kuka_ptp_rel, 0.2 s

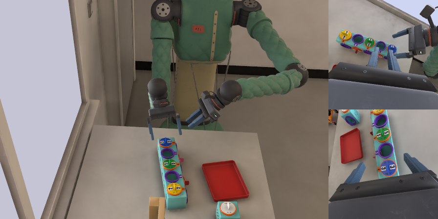R joints 36 1 3 107 12 -101 -1, 897 -237 982, 66 19 -73, 13 -98 -14, 110. L joints 80 19 -68 77 -84 62 -26, 937 -142 1083, 14 -73 -67, -98 -19 0, 25. Torso joints 630. Camera 2148 -302 2102, -79 3 -62, 2 100 3

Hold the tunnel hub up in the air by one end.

R: PTP_REL {A1 -0.86, A2 1.12, A3 -3.08, A4 0.68, A5 -3.65, A6 0.94, A7 -0.37}
